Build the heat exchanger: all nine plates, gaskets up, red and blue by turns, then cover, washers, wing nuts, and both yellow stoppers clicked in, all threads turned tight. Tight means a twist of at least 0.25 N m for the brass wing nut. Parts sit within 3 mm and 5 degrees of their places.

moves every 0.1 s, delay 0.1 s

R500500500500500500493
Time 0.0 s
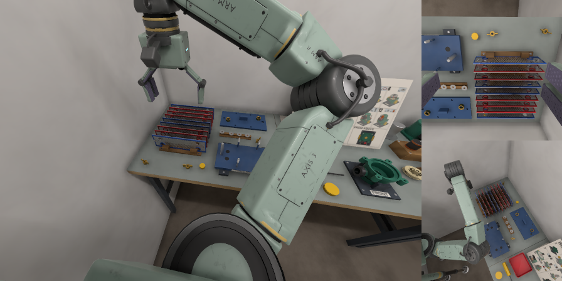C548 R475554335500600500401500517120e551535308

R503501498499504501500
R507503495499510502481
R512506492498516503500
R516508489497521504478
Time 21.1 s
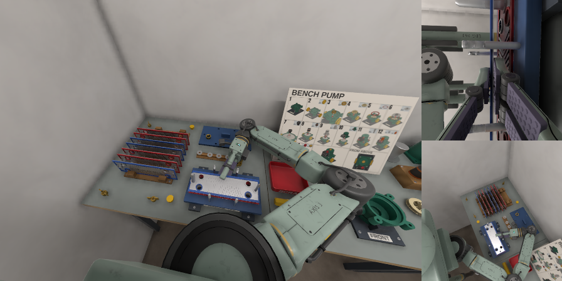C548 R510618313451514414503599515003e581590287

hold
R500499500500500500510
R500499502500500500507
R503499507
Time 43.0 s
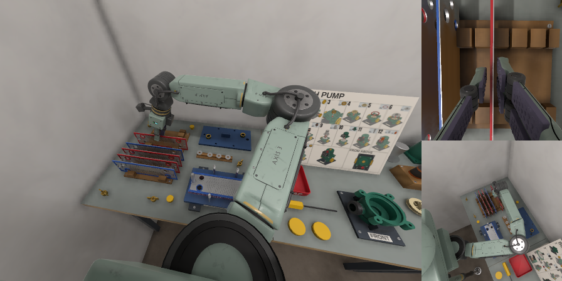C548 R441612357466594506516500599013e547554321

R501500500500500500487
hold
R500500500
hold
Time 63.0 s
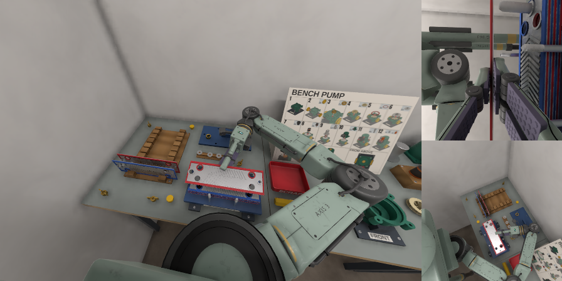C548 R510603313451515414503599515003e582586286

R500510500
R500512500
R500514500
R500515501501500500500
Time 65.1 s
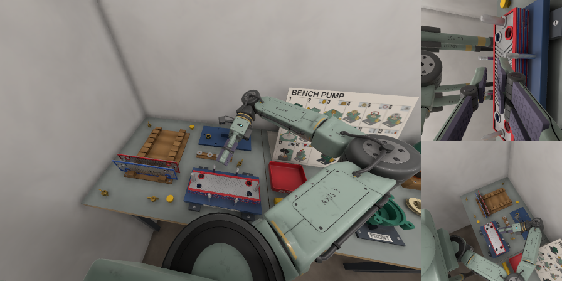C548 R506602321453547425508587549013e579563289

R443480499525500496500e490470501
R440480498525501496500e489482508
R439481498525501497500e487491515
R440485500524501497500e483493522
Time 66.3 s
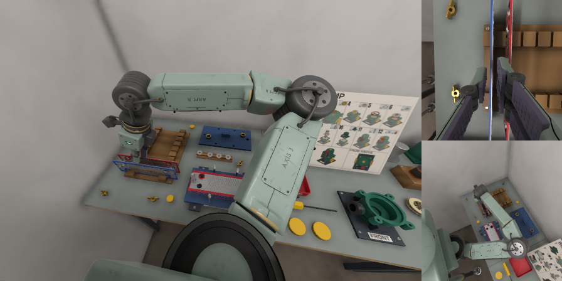C548 R435599321466594504516501599013e546547319

R497503500
hold
hold
R500506500
R501512500
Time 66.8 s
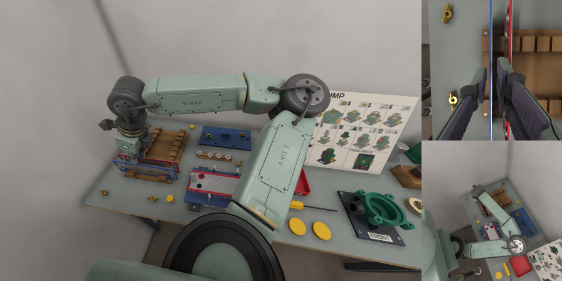C548 R434600321466594505517500599013e546547319

R501518499
R501521499
R501519499
R501515499
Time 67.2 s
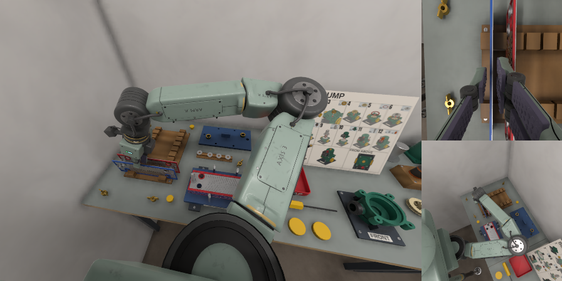C548 R435608320466594505516501599013e546550320

R501508500
hold
R500500500
R500500500501500500487
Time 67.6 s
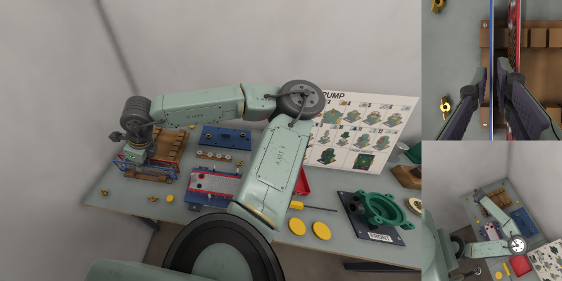C548 R435611320466594505517501599013e546551320

hold
hold
hold
hold
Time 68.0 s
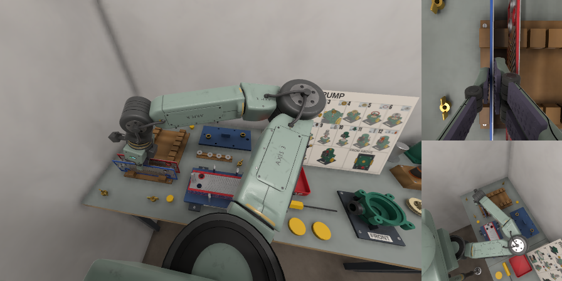C548 R435611320466594506517500599004e546550320

hold
hold
hold
R500492500
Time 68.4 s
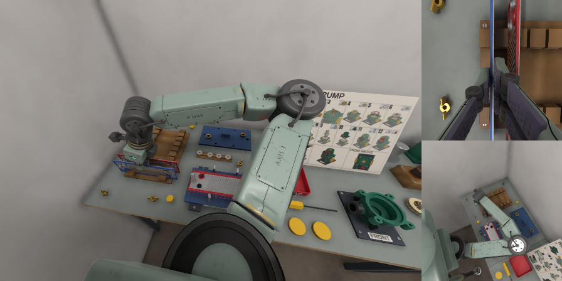C548 R435611320466594506517500599003e546550320

R500481500
R500466500e498492497
R500455500499500499500e497501503
R504455500497500500500e498505503
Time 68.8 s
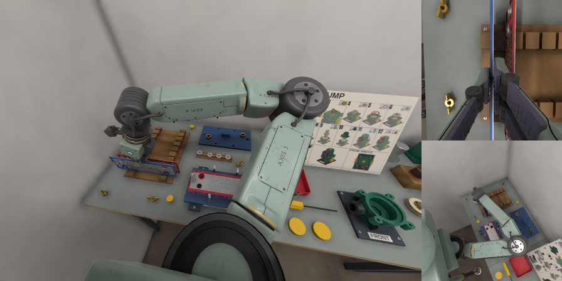C548 R435600320466594506517500599003e546549320

R511462499494500501500e506504498
R529474498487500502500e523517491
R546486496479500503500e538529483
R556492496473500504500e544538478
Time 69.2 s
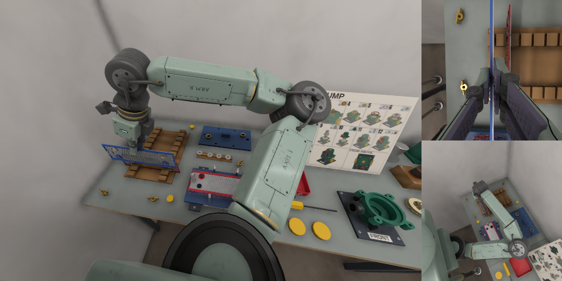C548 R444586320464593493517514598003e555556316

R560493496471500505500e540541476
R561498495469500505500
R561503494468499504500
R557509494468499504500
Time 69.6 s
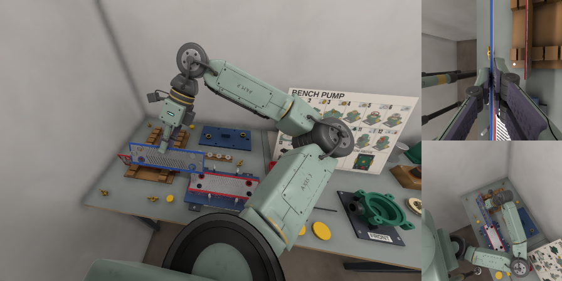C548 R470584317457578455514555582003e571575305

R554513494469499504500
R553517494468499505500
R551519494468500505500
R543519495473499503500
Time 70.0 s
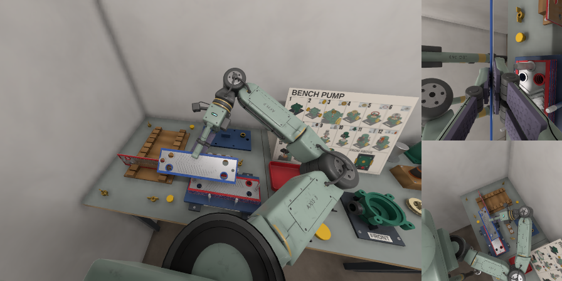C548 R493590315452545425508587548003e578593293

R536517495478498502500e511501480
R530516496481499502500e513464485
R520518498487500502500e510461490
R510520499495500501500e504481496
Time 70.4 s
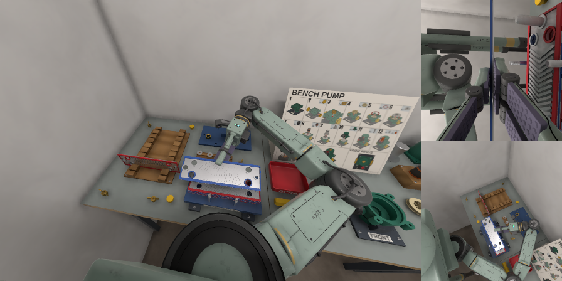C548 R508597313451517414503598518003e582586286

R504516500499500500500e501495499
R501508500
R500503500500500499500
R499501500
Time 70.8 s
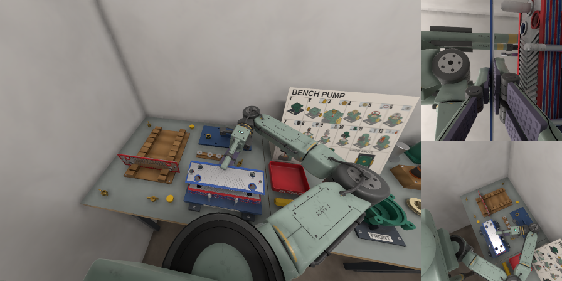C548 R510603313451515414502599516003e582585286

hold
hold
R500504500
R501509500
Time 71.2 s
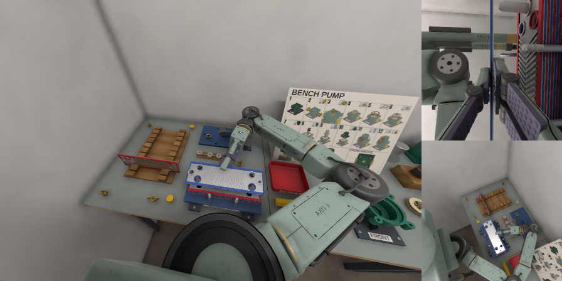C548 R509603313451515414503599515003e582585287

R501513500
R500515499
R500517500
R500516500
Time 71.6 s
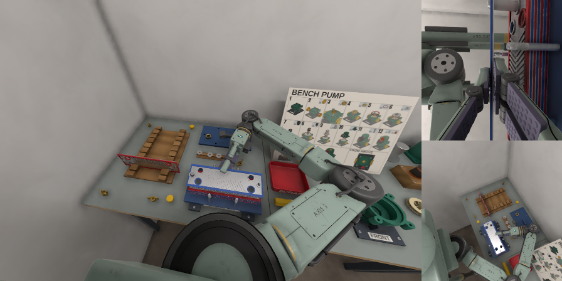C548 R510609313451514414503599515003e582590286

R500510500
hold
hold
hold
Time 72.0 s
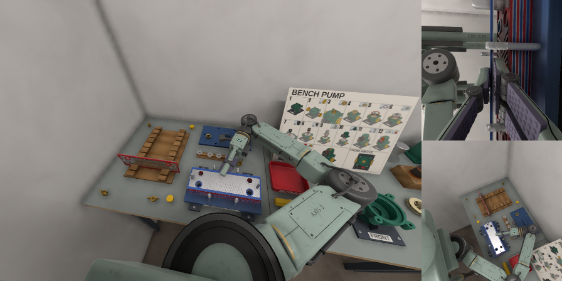C548 R510612313451515414503599515003e582591286

R500499500500500500510
R500498501500500500507
R503498506e499486505
R507499513e496469513
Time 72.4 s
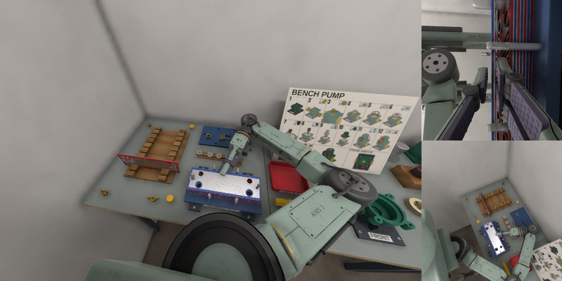C548 R510612313451515414503599515013e582589287

R510498517502500500500
R509494517506500499500
R504484513514500498500e495444504
R495475507522500496500e497433495
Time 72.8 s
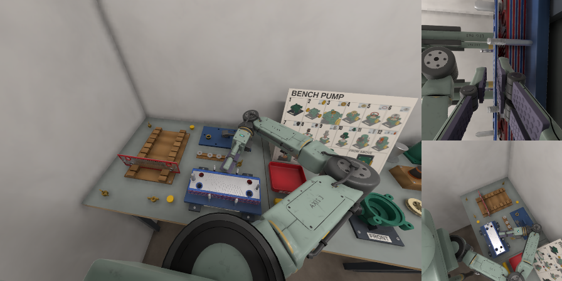C548 R513611319451518415503598519013e580582291

R477472503527500495500e497450490
R460475503527500496500e496464492
R449479503525500496500e491466499
R442481503526500496500e488469503
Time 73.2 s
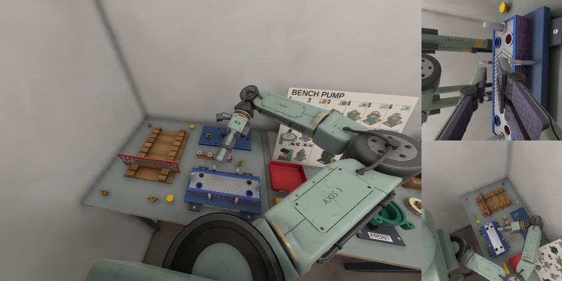C548 R501599322454554430510582557013e577554289

R441482502525500496500e489486510
R439482503525501496500e488496517
R439485504525501497500e483494522
R438490504525501497500e477492527
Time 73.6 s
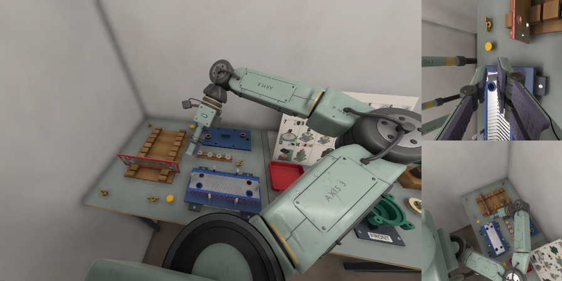C548 R476591323459580455514554583013e570548296

R438500505525501497500e472496533
R439511507524501497500e467501537
R444520508522501498500e465503536
R451524507520501498500e464509535
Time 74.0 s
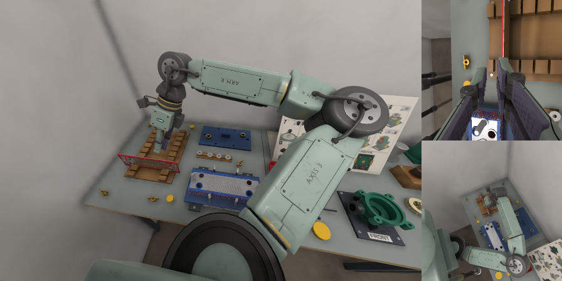C548 R450593326464593487516520597013e556546311

R464520505515501499500e470511528
R476513503509501500500e479508518
R489506502504501500500
hold
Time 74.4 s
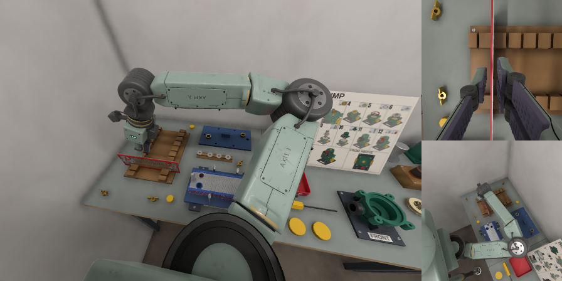C548 R436600328467594505516501599013e546549320

hold
hold
R501506500
R501513500
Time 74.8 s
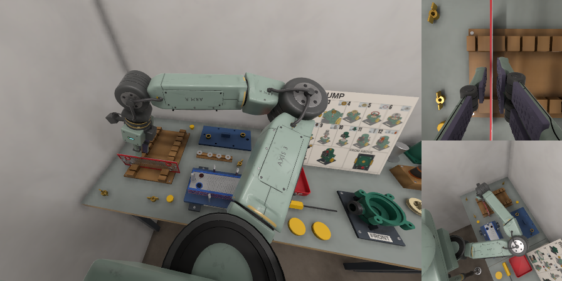C548 R436600328467594506517500599013e546550320

R501519500
R502522499
R502519499
R501515500
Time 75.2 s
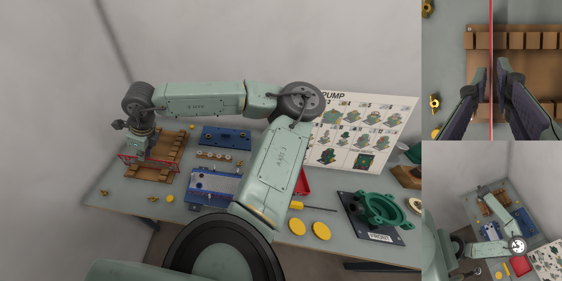C548 R436607328466594505517500599013e547552320

R500508500
hold
hold
R500500500500500500487
R500500500
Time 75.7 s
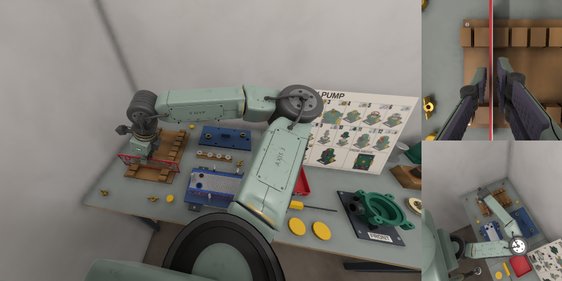C548 R436612328466594505517500599013e547554321

hold
hold
hold
hold
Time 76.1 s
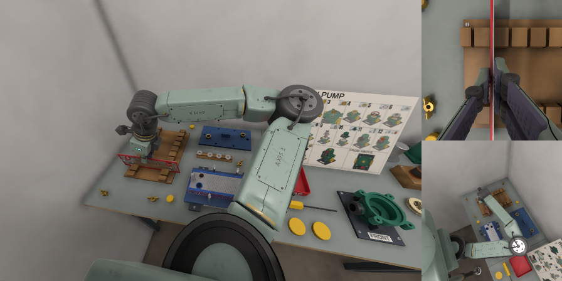C548 R436612328466594505517500599004e547554321

hold
hold
R500491500
R500481500
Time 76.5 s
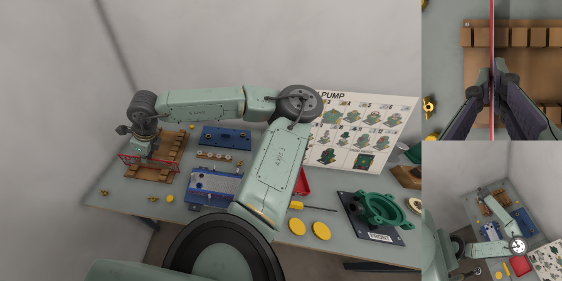C548 R436612328466594505517500599003e547554321

R500466500
R501454500
R504454499499500501500
R511462498495500501500
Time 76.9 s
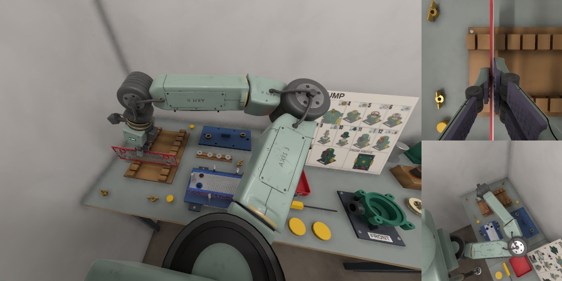C548 R437595328466594506517500599003e548547318

R528474495487500502500
R544486492478500504500
R555492491473500505500
R560494490470499505500
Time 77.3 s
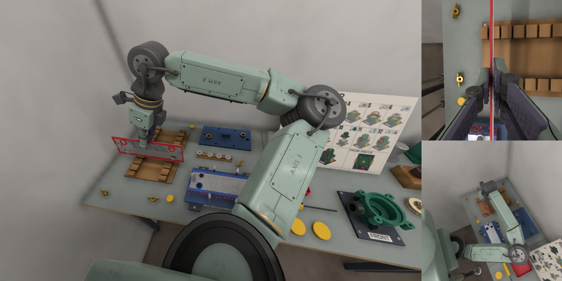C548 R451585325462591484517524596003e561558312

R559499488469499504500
R560504488468500504500
R557509488468500504500
R555513489468499505500
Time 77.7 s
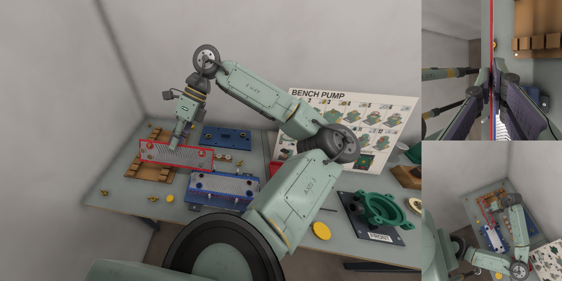C548 R477585320455572447513564575003e573576302

R552517489468499505500
R550520489469499504500
R543519490473499504500
R536517492477499503500e510510479
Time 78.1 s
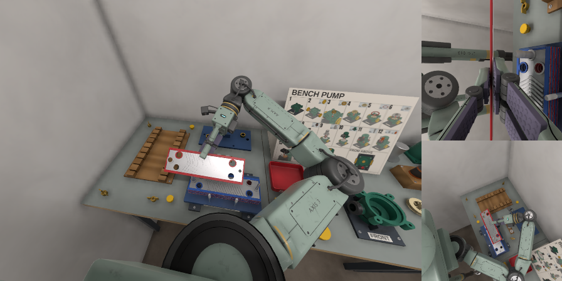C548 R496591316451541423507590544003e578590293

R529517494481499502500e512475483
R520520496487499501500e509468490
R509520498495500500500e503484497
R503514499499500500500
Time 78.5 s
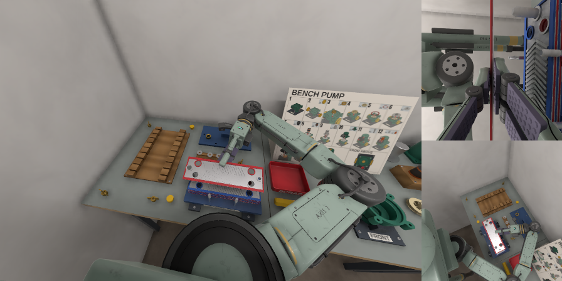C548 R509598313450516415503599517003e582586286

R501507500
R500503500
hold
hold
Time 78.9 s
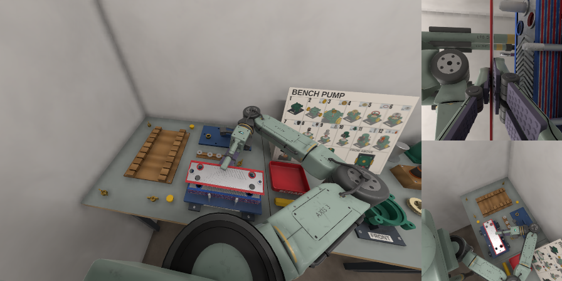C548 R510602313450515414503599516003e583586286

R500504500499499500500e499499502
R501509500e499499502
R501512500e499504501
R501514500e500507499
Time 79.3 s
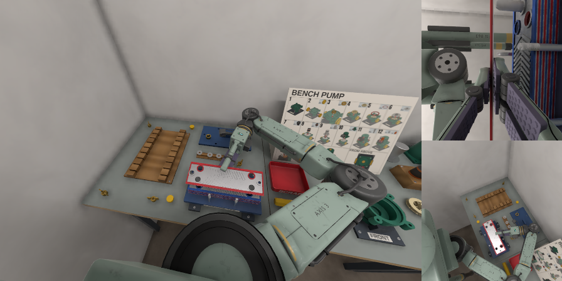C548 R510605313451514414502599515003e582586287

R500515500e499507501
R500513501
R500507501
hold
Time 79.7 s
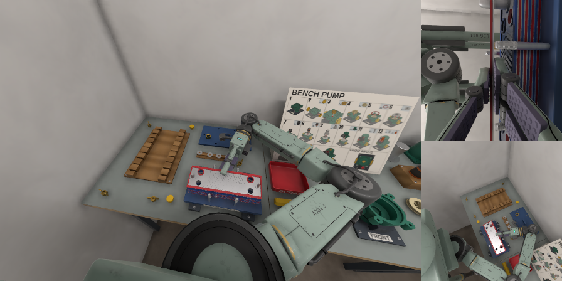C548 R510611313451514414502599515003e582589287

hold
hold
R500499501500500500510
R501499502500500500507
R504498507e498485507
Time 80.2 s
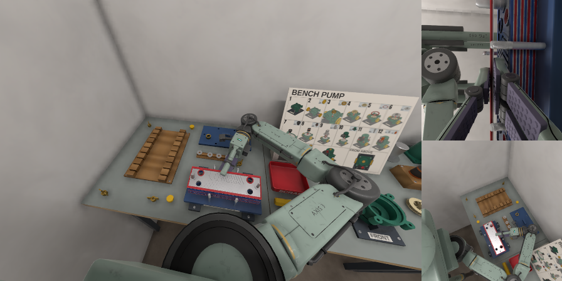C548 R510611313451514414503599515006e582589287

R506499512e496470512
R509499516501500500500
R510496518503500500500e488450518
R507487514511500498500e490441510
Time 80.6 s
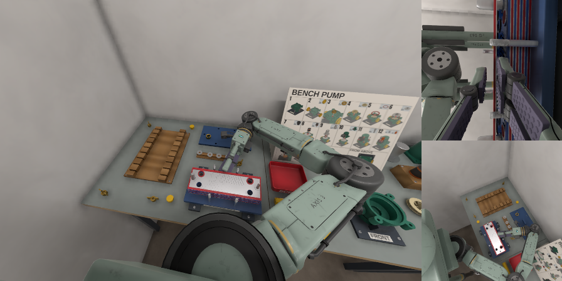C548 R513611318451515414502599516013e579575293

R503477510520500495504e496450494
R501478514525498493500e497463491
R501482525527496491511e492465498
R501487537529495488500e486467506
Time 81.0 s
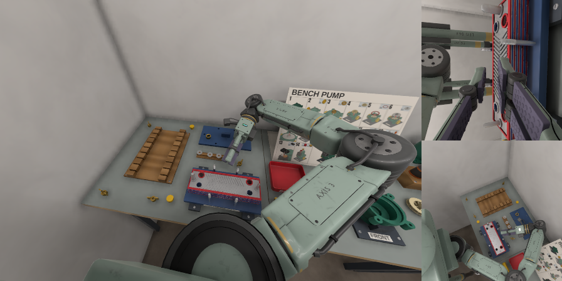C548 R515603323454538420508592539017e577560291

R502492544529494486509e483471510
R503497548529494485500e483475510
R503503549530494486506e484478508
R503509550531494487500e491490506
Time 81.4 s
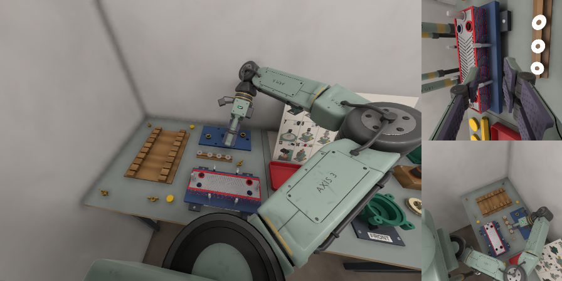C548 R516600344474581447519558579031e569545296

R503514550531495487500e497502505
R502518551530495488500e501510505
R502521547528495489500e504514504
R501523532520497493500e505513502
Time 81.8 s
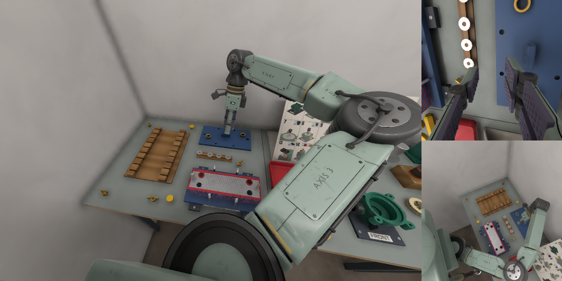C548 R517605366494599485518516597033e568547298

R501524517511499496503
R501519506505500499500
R500512501502500500500
hold
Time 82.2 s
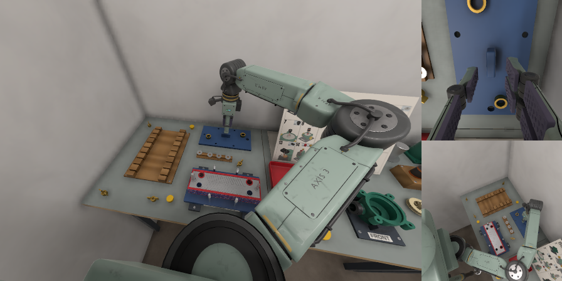C548 R517614373500600500517500599036e569551299

hold
hold
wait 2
R500505500500500500497
R500511499500500500492
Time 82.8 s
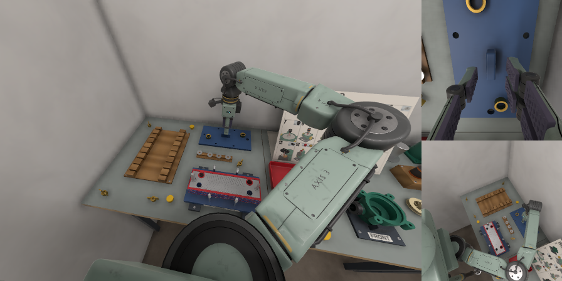C548 R517614373500600500517500599036e570551299

R500517499
R500519499499500500496
R499518500
R499513500
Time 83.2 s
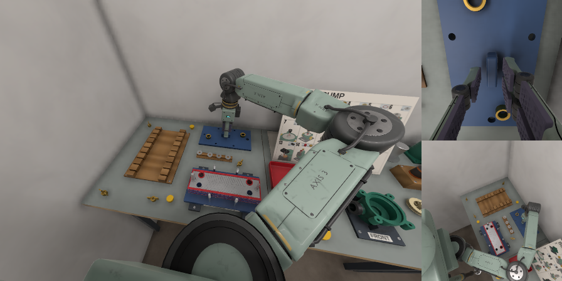C548 R517622372500600500517500599026e570555300

R500506500
hold
R500500500
R500500500500500500474
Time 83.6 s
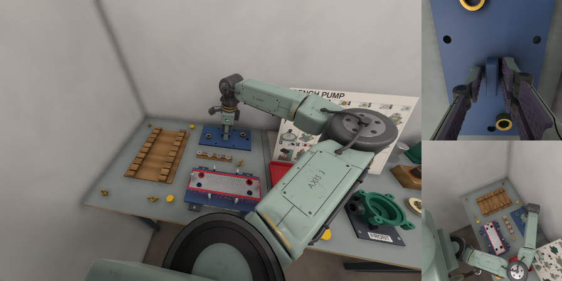C548 R517624372500600500517500599026e570555300

hold
hold
hold
hold
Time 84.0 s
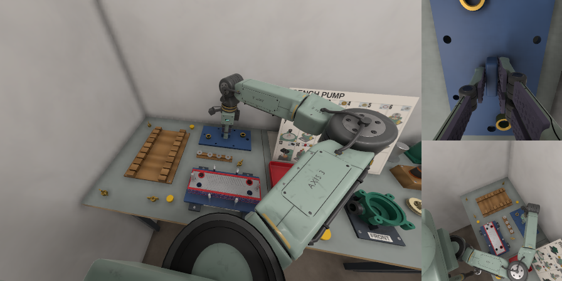C548 R517624372500600500517500599014e570555300

hold
hold
hold
hold
